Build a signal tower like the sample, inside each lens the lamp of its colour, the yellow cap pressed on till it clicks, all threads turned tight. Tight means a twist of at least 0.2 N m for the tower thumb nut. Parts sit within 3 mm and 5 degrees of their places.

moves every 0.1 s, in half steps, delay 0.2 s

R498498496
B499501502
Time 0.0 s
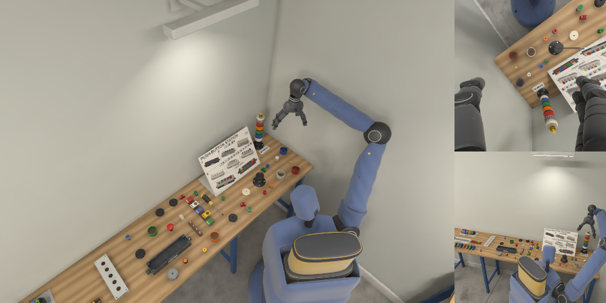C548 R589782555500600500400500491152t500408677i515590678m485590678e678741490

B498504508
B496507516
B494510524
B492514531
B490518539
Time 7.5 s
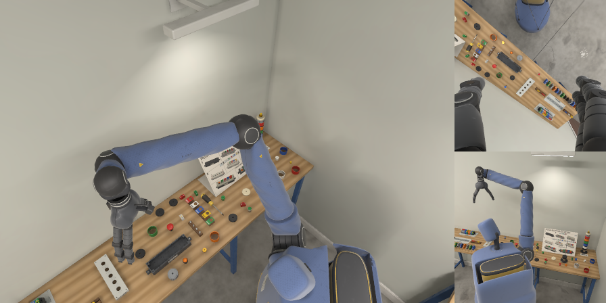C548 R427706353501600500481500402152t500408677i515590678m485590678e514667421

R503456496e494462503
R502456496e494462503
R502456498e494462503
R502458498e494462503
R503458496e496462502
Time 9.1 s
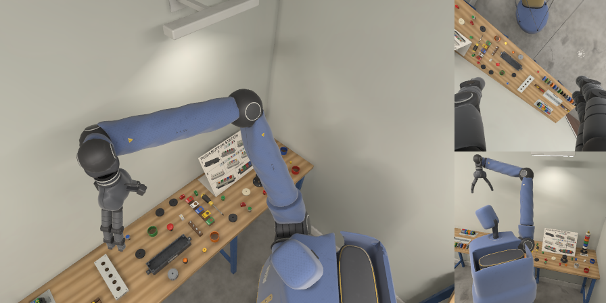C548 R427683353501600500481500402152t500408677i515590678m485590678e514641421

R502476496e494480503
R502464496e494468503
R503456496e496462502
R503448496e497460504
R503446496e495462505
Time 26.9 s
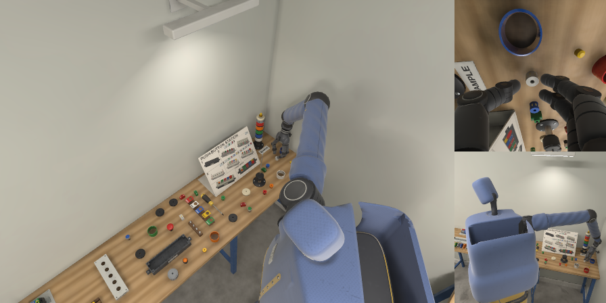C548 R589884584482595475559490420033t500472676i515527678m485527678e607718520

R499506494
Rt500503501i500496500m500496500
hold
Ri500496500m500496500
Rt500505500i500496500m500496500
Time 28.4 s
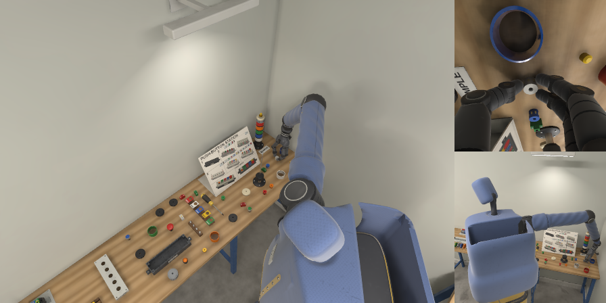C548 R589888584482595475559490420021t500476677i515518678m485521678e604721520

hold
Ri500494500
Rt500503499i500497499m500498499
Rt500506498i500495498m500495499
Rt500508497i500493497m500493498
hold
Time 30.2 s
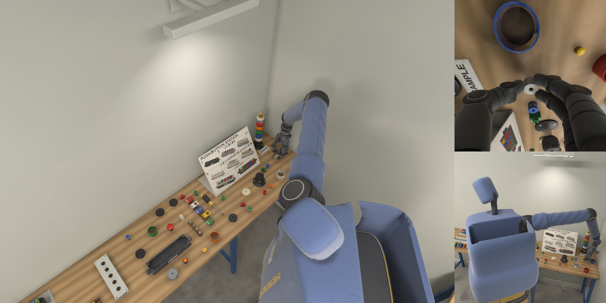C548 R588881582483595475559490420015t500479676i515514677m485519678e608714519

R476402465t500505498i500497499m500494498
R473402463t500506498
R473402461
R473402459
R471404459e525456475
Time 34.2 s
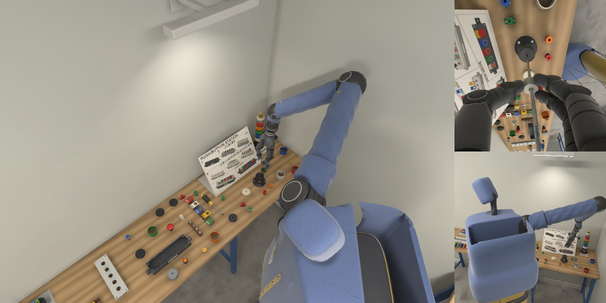C548 R553839534482595474559489420015t500479676i515514677m485519677e631680503

R500570496e471550528
R500568498e471544526
R500566498e465544526
R500562498e467544524
R500544496
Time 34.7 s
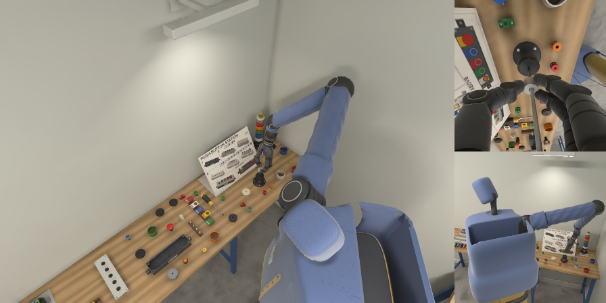C548 R553859534482595474559489420015t500479676i515514677m485519677e624691510

R500526498
hold
Rt500503499i500499500m500495499
R500498496
hold
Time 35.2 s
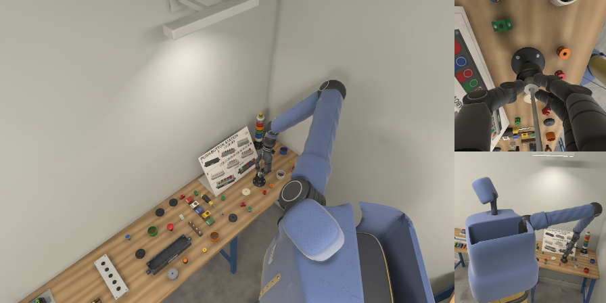C548 R553870534482595475559489420015t500480676i515514677m485519677e619697513

R500498498t500503499
Rt500494502i500509503m500505502
Rt500470508i500524506m500522506
Rt500451508i500557506m500552505
Rt500442500i500557502m500560500
Rt500458494i500549495m500547495
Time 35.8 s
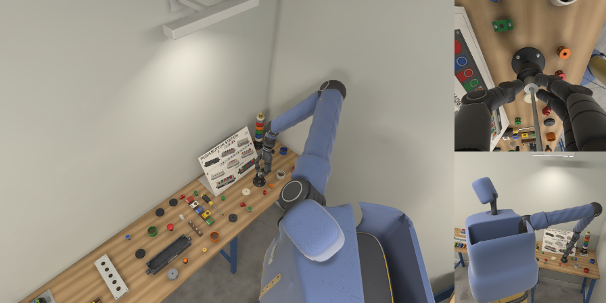C548 R553870534482595475559490420020t500476677i515516678m485522679e619697513

Rt500476493i500529493m500527493
Rt500488496i500516495
Rm500505498
R502496500t500502499i500498499m500497500
R513484506t500512499i500489500m500488500
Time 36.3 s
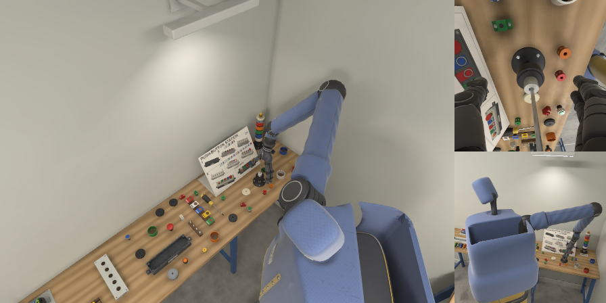C548 R553870534482595475559490420152t500412678i515586680m485587679e619697513

R524468513i500489500
R530440516t500510499i500489499m500490499
R528414515t500507499i500490499m500490499
R514396502t500507500i500489500m500489500e539450469
R498392484t500506500i500488500m500488500e538452467
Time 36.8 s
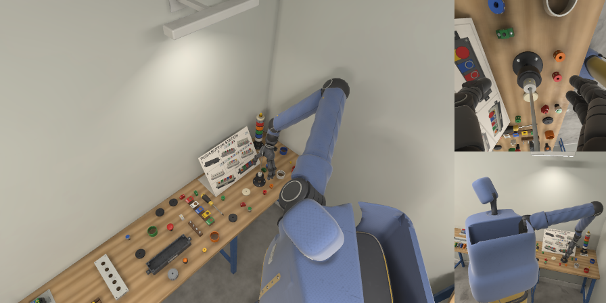C548 R556866536482595475559490420136t500420677i515578679m485578679e623692511

R477402462502500498500t500507500i500488500m500488500e531454470
R461416442505500495500t500507500i500488500m500488500e519464478
R448444424507500495500t500508500i500488500m500488500e510480487
R441468410507498495500t500508500i500488500m500488500e496496500
R438494407507498493500t500509500i500488496m500488496e480514517
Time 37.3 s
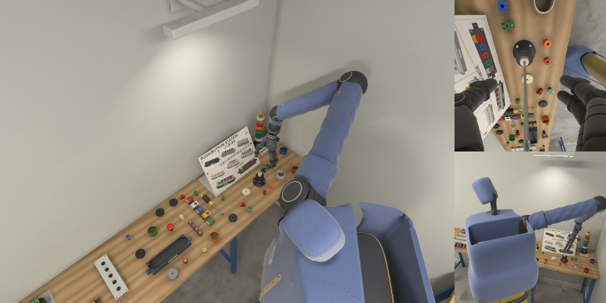C548 R555840532483596477558491419108t500430677i515561678m485561678e633677501

R436510405507500493500t500509500i500489493m500489493e469528528
R438526407507500493500t500510500i500494495m500494495e458540537
R441534408507498493500t500510500i500497496m500497496e449550542
R439540411507498495500t500511494e439560546
R441546412507500495500t500502500i500498499m500498499e433570548
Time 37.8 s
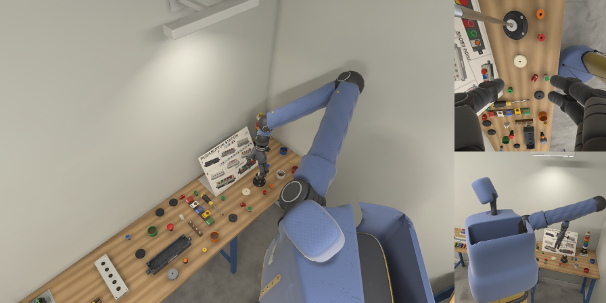C548 R538837507490598486558494419075t500444677i515542672m485542672e629680505

R442552416507500495500t500509500i500493498m500493498
R444558422507500495500t500504498i500499500m500499500
R446562424507500495500t500510496i500497499m500496499
R447566426505500495500t500512495i500495499m500495499
R449572430505500495500t500498496i500504500m500504500
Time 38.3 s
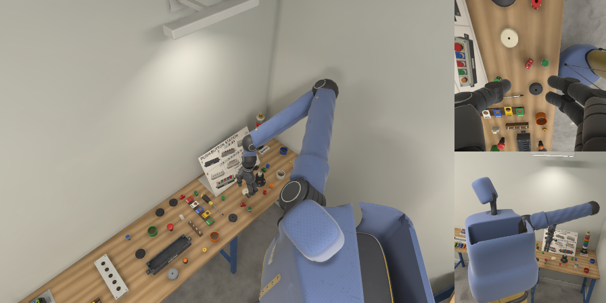C548 R523851485495600493559497419058t500457675i515537670m485537670e609700517

R454576435506500497500i500505501
R461578446508500497500m500506501
R471576457506500497500t500497500
R482562472504500498500
R492544487
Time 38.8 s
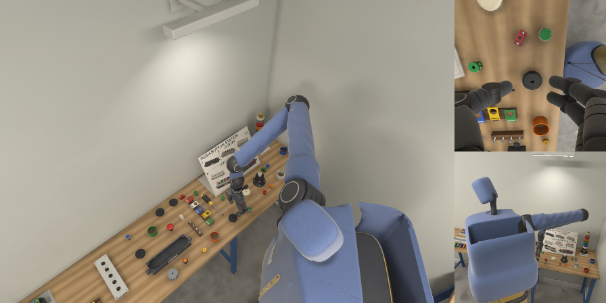C548 R510870469498600498559499419059t500459669i515540670m485540670e584728524

R500520496
hold
R502496498
hold
R500500498
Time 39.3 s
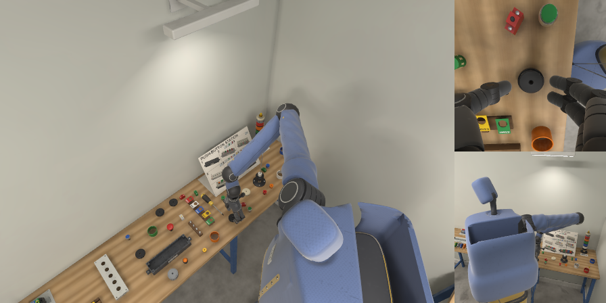C548 R507883464500600500559500419062t500457669i515541671m485541670e576738524

R500514498
R502530498
R502536498
R502532498t500502498i500496494m500496494
R502520496t500509491i500489489m500489490
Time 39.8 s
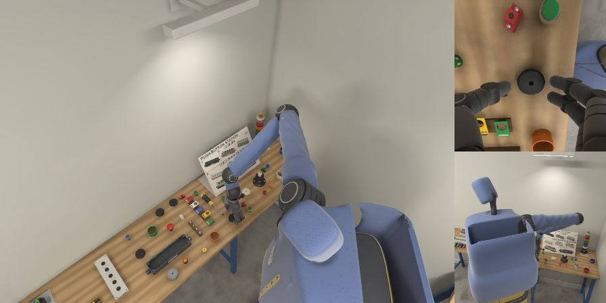C548 R506886464500600500559500419062t500457669i515541671m485541670e575740524

R502512498t500508495i500499500m500499500
R502508498t500504498i500500502m500500502
R502508498t500498500i500498497m500503500
Rt500493504i500497493m500502500
hold
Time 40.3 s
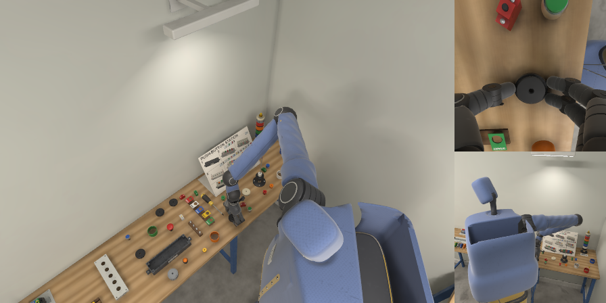C548 R507892464500600500559500419049t500464663i515536666m485536666e574744523

R500500498t500499501i500504503m500500501
Rt500502500i500503505m500497499
Rt500504497i500498501m500495497
hold
Rm500497498
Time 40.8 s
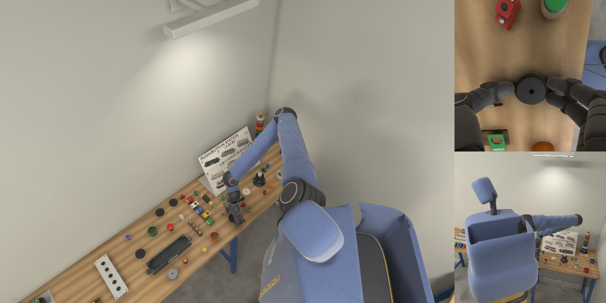C548 R507893464500600500559500419053t500462664i515537664m485538666e574744523

Rt500502499
Ri500499499
hold
Rt500503499m500498499
Rt500503498i500499499m500498498
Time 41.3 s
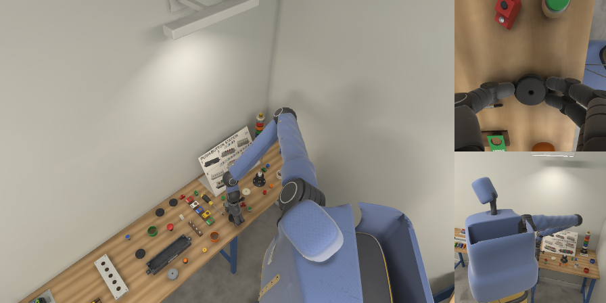C548 R507893464500600500559500419049t500463662i515534663m485535664e573744523

R502496498m500497498
R504496498
Ri500498499
hold
hold
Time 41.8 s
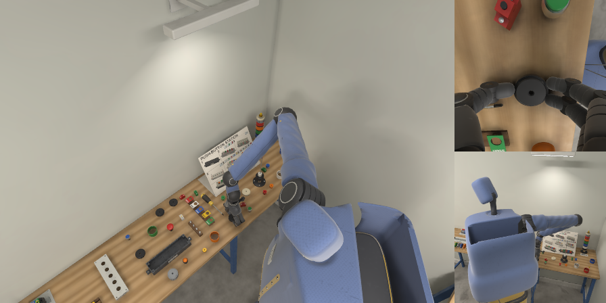C548 R507893464500600500559500419049t500464662i515534662m485535663e574744523

R500496498
R502492498
R506478501
R513462506
R532450518
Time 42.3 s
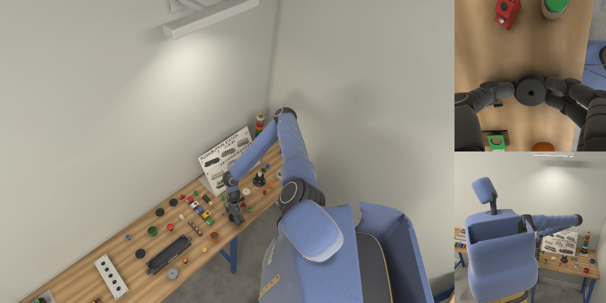C548 R507893464500600500559500419049t500464661i515534662m485535663e574744523

R552444532
R570444544
R576450549
R581456553
R583460554e573406483
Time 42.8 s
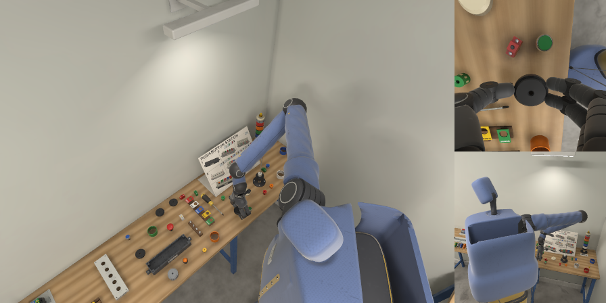C548 R515882470500600500559500419049t500464661i515534662m485535663e586728524

R583464554e572412477
R581468555500498500500e565418474
R585470556500494500500
R584470558500490500500
R586474558500484500500
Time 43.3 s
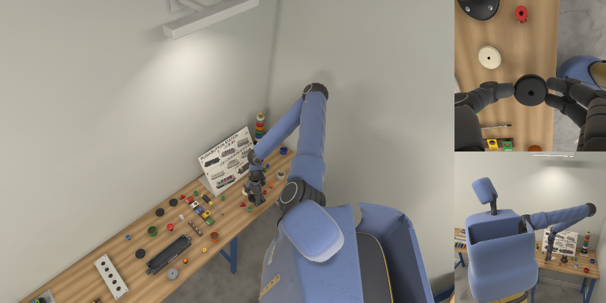C548 R537871485500600500559500419049t500464661i515534662m485535663e605703519

R584478558500478500500
R582482563500474500500
R579486567500472500500e526456479
R577492571500470500500e520470483
R571500574502470500500e513480488
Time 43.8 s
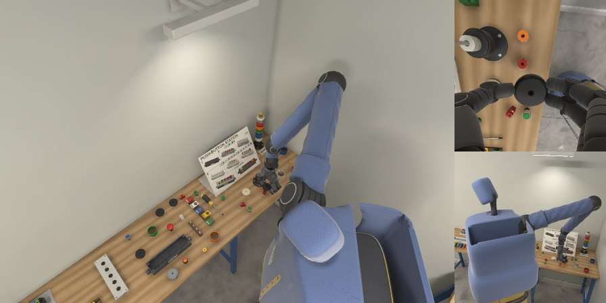C548 R562865503500600500572500430049t500464661i515534662m485535663e616683511

R566508579502472500500i500498498m500497498
R558514582502474500500
R553520586502478500500
R547528585500484500500t500504498m500497498
R538538578500492500500
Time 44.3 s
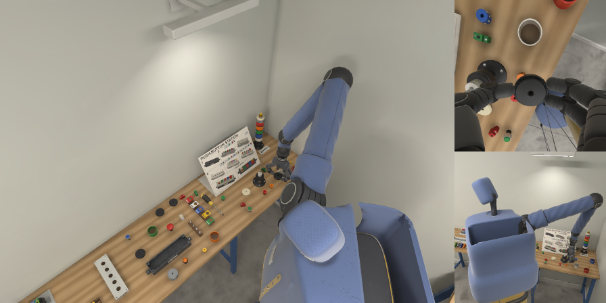C548 R581866525500600500588500452048t500463661i515534661m485535662e618677508

R528542567e481556524
R519540542e486550520
R509530521
R504514503
Ri500497499
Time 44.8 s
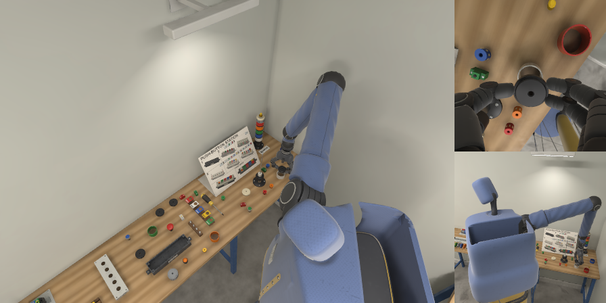C548 R590875543500600499591500459048t500464660i515534660m485535661e614686513

R500496496
hold
hold
hold
R500498500
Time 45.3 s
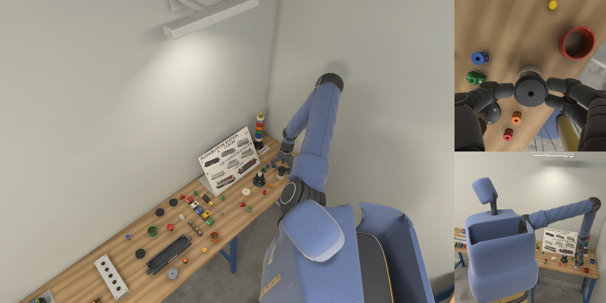C548 R591879545500600500591500459048t500464660i515533660m485535661e613688513

R498498500
R498498498
hold
hold
R500508496t500505498i500497498m500496499
R499520494500498500500
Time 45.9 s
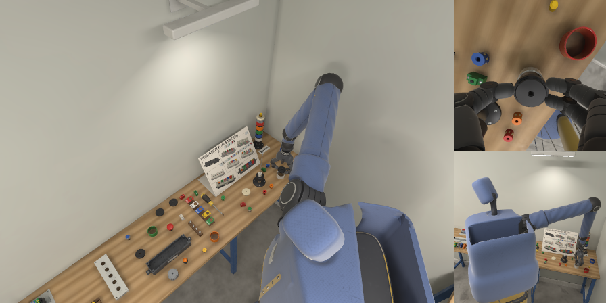C548 R590879545500600500591500459048t500464660i515533660m485535661e613688514

R498528496i500496499
R498528498
R500522496
R500514498t500504498i500497499m500497499
R500500498t500501500i500499500m500499500
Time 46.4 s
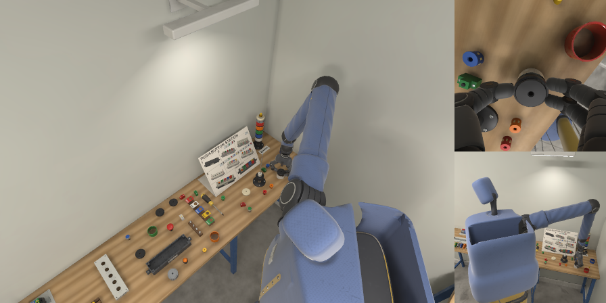C548 R590885545500600499592500460048t500464660i515533660m485535661e611693516

R500492496t500499501i500501500m500501501
Rt500498504i500502503m500502504
R500496500498500500500t500498505i500504505m500502505
R500500500488500501500t500496507i500504507m500504507
R500504500476500501500t500495506i500504507m500504506
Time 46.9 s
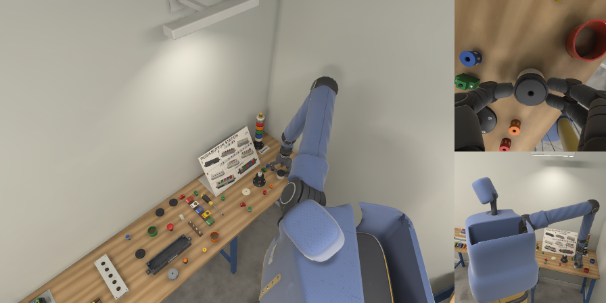C548 R590886544500600499592500460052t500462662i515535661m485537663e610694516

R500506498468502502500i500504506
R500506498466502504500t500495503
R502504500468502504500t500498501
R502504498470502502500t500501499
R502500498480502500500
